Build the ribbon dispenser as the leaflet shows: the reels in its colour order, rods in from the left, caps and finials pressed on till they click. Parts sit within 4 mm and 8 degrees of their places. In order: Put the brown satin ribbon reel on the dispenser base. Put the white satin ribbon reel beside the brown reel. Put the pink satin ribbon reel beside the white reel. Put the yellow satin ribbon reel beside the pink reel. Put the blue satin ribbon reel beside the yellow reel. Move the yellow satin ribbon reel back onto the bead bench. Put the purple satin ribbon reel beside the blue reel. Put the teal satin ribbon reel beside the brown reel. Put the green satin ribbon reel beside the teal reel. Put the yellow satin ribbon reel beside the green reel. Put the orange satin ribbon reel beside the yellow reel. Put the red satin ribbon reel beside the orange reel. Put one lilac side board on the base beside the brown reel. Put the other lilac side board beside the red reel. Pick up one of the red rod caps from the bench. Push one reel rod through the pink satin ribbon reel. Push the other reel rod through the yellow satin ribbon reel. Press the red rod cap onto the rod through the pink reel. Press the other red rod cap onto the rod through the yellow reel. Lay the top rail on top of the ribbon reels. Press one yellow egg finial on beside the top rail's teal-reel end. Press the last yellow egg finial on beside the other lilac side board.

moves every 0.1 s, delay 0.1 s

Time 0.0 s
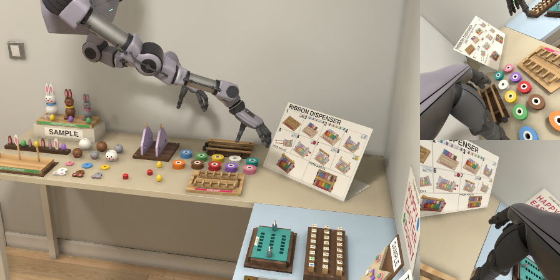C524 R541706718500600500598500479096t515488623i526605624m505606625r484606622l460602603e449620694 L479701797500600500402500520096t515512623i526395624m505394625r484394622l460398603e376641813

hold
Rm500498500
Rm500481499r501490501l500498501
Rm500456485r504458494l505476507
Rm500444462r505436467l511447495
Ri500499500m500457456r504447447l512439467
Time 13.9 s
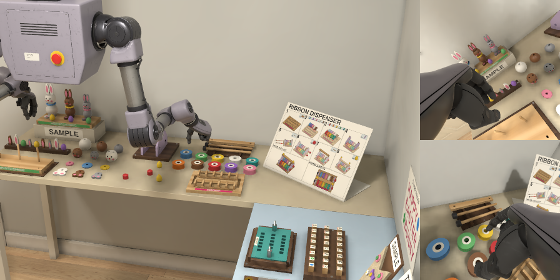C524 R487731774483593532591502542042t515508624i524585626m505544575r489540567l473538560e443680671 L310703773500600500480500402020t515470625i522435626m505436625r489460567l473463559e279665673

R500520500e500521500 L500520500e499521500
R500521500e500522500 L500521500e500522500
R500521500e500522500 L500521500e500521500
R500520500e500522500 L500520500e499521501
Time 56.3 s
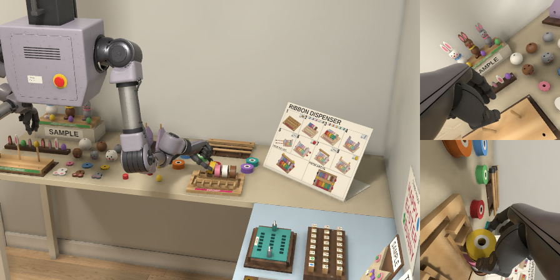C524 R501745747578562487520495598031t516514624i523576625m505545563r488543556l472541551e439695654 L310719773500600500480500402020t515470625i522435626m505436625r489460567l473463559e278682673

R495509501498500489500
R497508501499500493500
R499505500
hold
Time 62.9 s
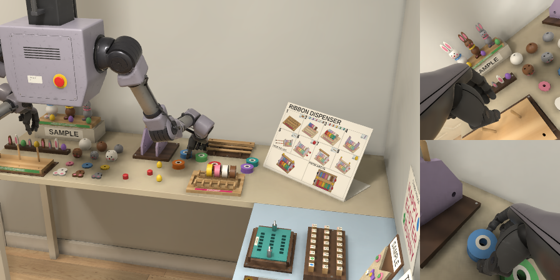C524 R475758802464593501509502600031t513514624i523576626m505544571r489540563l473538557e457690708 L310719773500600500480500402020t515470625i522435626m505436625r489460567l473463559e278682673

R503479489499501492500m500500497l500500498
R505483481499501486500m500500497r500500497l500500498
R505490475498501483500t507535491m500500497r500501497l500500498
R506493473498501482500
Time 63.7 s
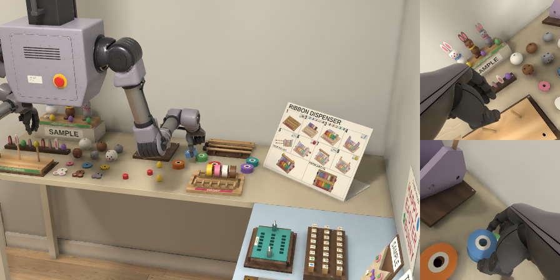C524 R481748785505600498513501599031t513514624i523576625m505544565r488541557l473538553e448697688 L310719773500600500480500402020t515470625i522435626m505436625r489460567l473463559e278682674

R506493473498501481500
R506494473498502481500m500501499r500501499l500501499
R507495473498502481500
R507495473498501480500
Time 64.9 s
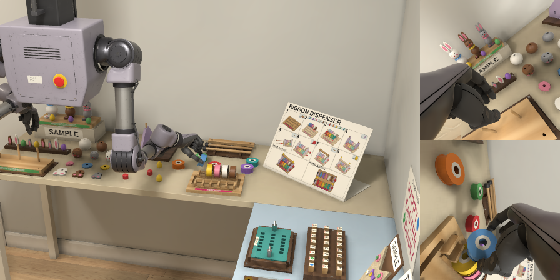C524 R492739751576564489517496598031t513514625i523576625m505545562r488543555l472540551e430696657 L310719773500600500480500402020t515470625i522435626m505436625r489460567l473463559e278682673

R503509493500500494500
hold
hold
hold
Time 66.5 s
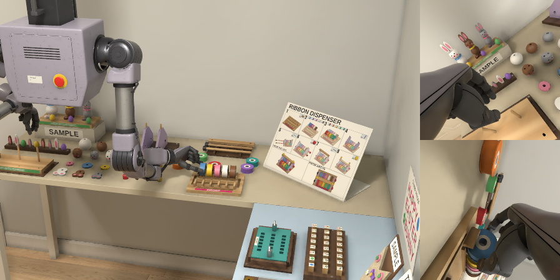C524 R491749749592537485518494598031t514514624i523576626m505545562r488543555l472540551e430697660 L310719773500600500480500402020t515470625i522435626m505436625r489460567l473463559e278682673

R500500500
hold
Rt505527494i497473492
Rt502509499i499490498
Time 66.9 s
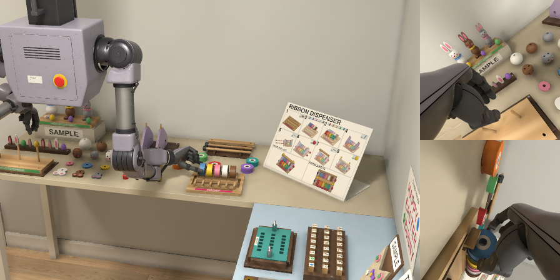C524 R491749749592536485518495598031t514514624i523576626m505545562r488543555l472540551e430697661 L310719773500600500480500402020t515470625i522435626m505436625r489460567l473463559e278682673

Rt500499500i500501500
hold
Ri500501500
Rt500501500
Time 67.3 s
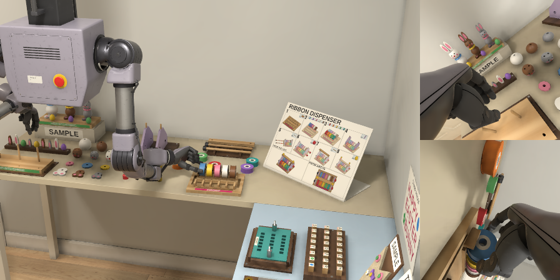C524 R491749749592536485518495598035t514512624i523578626m505545562r488543555l472540551e430697661 L310719773500600500480500402020t515470625i522435626m505436625r489460567l473463559e278682673

Rt500498500i500502500
Rt501494500i501506500m500499503r500499503l500499502
Rt501493500i501509500m500499506r500499505l501498505
Rt501496500i500506500m500500507r500499505l501497506
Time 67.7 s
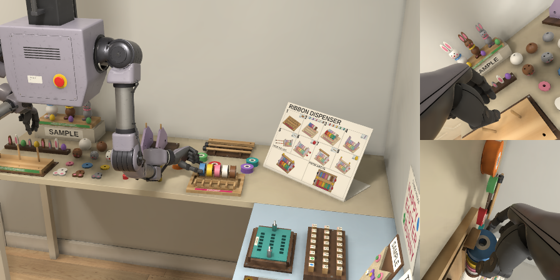C524 R491749749592536485518495598040t514508624i524582626m505544564r488542557l472540552e430697661 L310719773500600500480500402020t515470625i522435626m505436625r489460567l473463559e278682673

Rt501500500i500501500m500500506r500499505l500498506
Rm500500506r500499505
R501498499r500499505
R502489499501500501500t500501500m500500503l500500501
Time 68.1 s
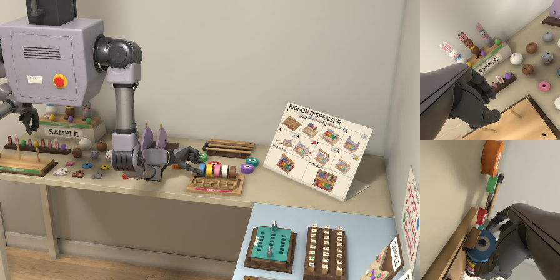C524 R491749749592536485518495598043t515507624i524585626m505544572r489541563l473537558e430697661 L310719773500600500480500402020t515470625i522435626m505436625r489460567l473463559e278682673

R503480499501500504500
R508478498501500509500
R514483496502500514500
R517488496503499516500
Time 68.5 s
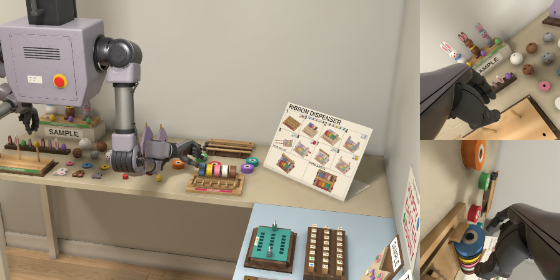C524 R494742748587547486519495598042t515507624i524585626m505544574r489540566l473537559e431696656 L310719773500600500480500402020t515470625i522435626m505436625r489460567l473463559e278682673

R515492496503499515500
R510498497502499512500
R506503498501500508500
R503504500
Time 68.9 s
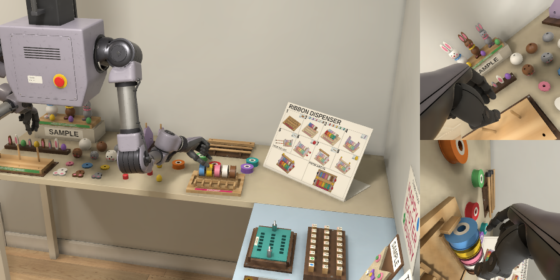C524 R499741746578561489518495598042t515507624i524585626m505544574r489540566l473537559e436694652 L310719773500600500480500402020t515470625i522435626m505436625r489460567l473463559e278682673

hold
hold
hold
R499508499
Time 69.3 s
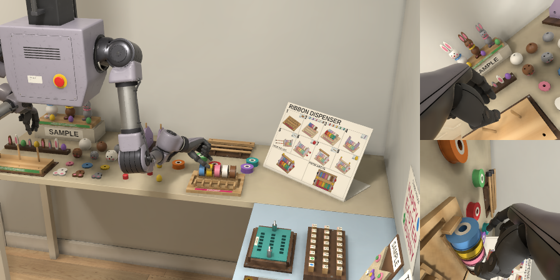C524 R499741747577563489518495598042t515507624i524585626m505544574r489540566l473537559e438694653 L310719773500600500480500402020t515470625i522435626m505436625r489460567l473463559e278682673

R499516499500499500500
R499519499
R500516500
R500510500500499500500
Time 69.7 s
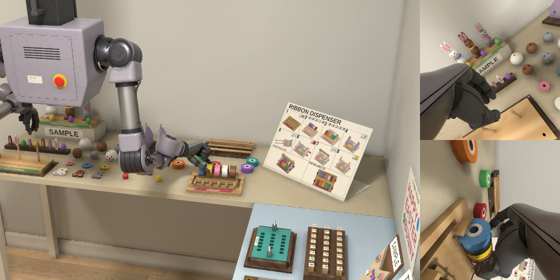C524 R499747746577563489518495598042t515507624i524585626m505544574r489540566l473537559e438695653 L310719773500600500480500402020t515470625i522435626m505436625r489460567l473463559e278682673

hold
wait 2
Ri500499500
Rt500503500i500495500
Rt500507500i499492500
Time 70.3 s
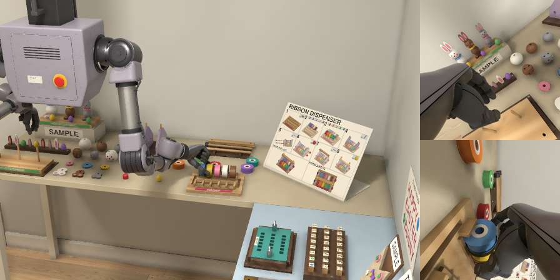C524 R499749746577563490517495598042t515507624i524585626m505544574r489540566l473537559e438695654 L310719773500600500480500402020t515470625i522435626m505436625r489460567l473463559e278682673

Rt500510500i499489500
Rt500510500i499493500
Rt500502500
Rt502515498i499482496m500500498r500500498l500501498
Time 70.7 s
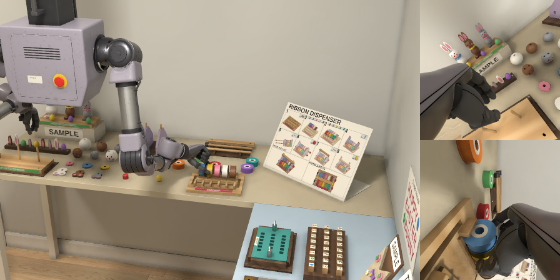C524 R499749746577563490517495598033t515513625i523578626m505544574r489540566l473537559e438695653 L310719773500600500480500402020t515470625i522435626m505436625r489460567l473463559e278682673

Rt503528494i498470491m500500497r500500497l500500497
R500498500t503533492i497467489m500500497
R500487500t504535491i497465488m500500497r500500497l500500498
R500474500501500501500m500500497r500500497l500500498
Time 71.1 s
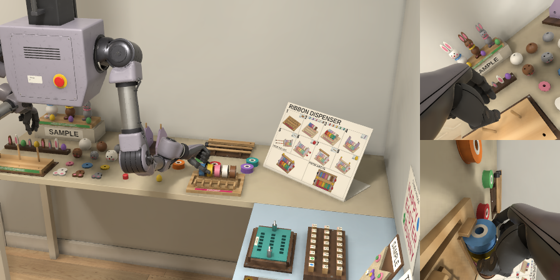C524 R499749746577563490517495598031t513514624i523576625m505544571r489540563l473538557e438695653 L310719773500600500480500402020t515470625i522435626m505436625r489460567l473463559e278682673

R502464504502501504500t507535491m500500497l500500498
R505463507503503507500m500500497r500500497l500500498
R508474513505504512500
R509489516506504515500m500500497r500501497l500501498
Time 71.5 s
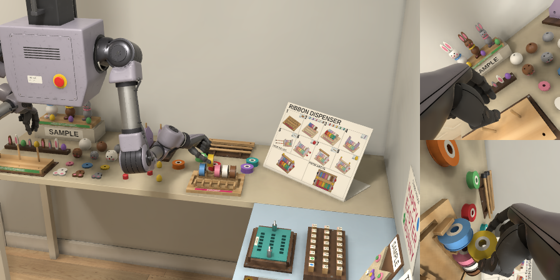C524 R500736748573567490519494598031t512515624i523576625m505544568r489541560l473538554e439694652 L310719773500600500480500402020t515470625i522435626m505436625r489460567l473463559e278682673

R510499517507504517500
R510503516507505517500t508535491m500500497r500501498l500501498
R510505516507505517500
R510505517507505517500
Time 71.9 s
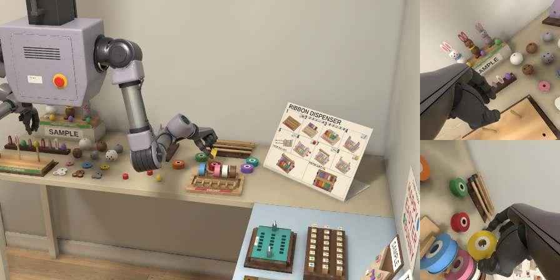C524 R503735754555583493527490596031t512515624i523576625m505544565r488542557l473539552e448694657 L310719773500600500480500402020t515470625i522435626m505436625r489460567l473463559e278682673

R510506516507505517500m500501499r500501499l500501499
R511506516507505517500
R511507516507504517500
R510506516507504517500
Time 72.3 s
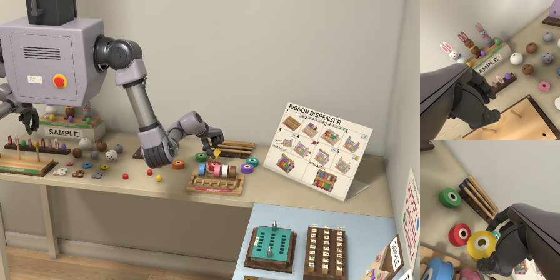C524 R506738761533594499536488592031t514514625i523576625m505545563r488542556l472540551e459692662 L310719773500600500480500402020t515470625i522435626m505436625r489460567l473463559e278682673

R510506515507505517500
R511507515507505517500
R511507516508505517500
R511507516508505517500
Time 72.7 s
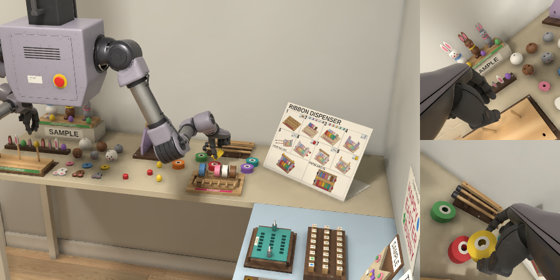C524 R509741768509599507545489589031t514514625i523576625m505545563r488543556l472540551e467689666 L310719773500600500480500402020t515470625i522435626m505436625r489460567l473463559e278682673

R510507515507504517500
R510507515507504517500
R511508515507505517500
R511508515507505517500
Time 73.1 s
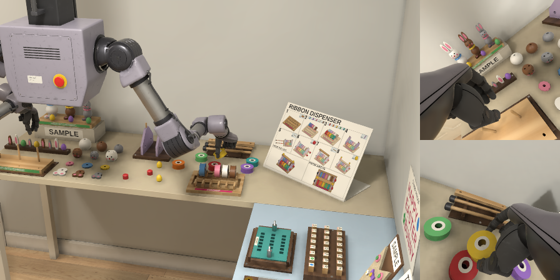C524 R513744775485597518553493585031t514514625i523576625m505545563r488543556l472540551e474687672 L310719773500600500480500402020t515470625i522435626m505436625r489460567l473463559e278682673

R511508515507505517500
R510508515507505517500
R510509515507505517500
R509509514507504515500
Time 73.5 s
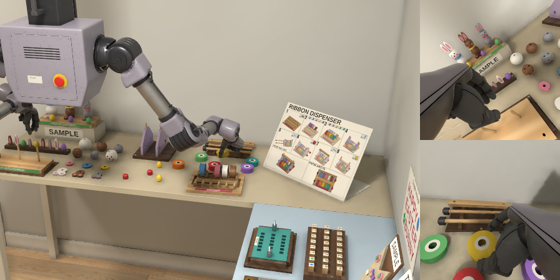C524 R516747782463588529560499580031t514514625i523576625m505545563r488543556l472540551e478684681 L310719773500600500480500402020t515470625i522435626m505436625r489460567l473463559e278682673

R507510511505503512500
R504511507503502507500t508535490l500501500
R502509503501501504500
hold
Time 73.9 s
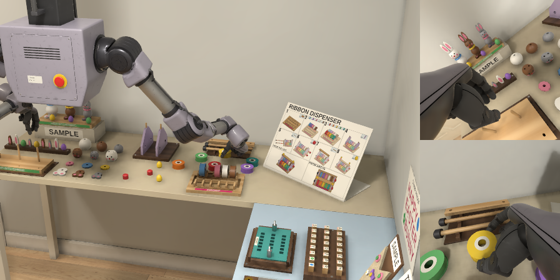C524 R519751787450578537563503577031t514514625i523576625m505545563r488543556l472540551e481681691 L310719773500600500480500402020t515470625i522435626m505436625r489460567l473463559e278682673

hold
R500500500
R500501500
R500507500498501499500
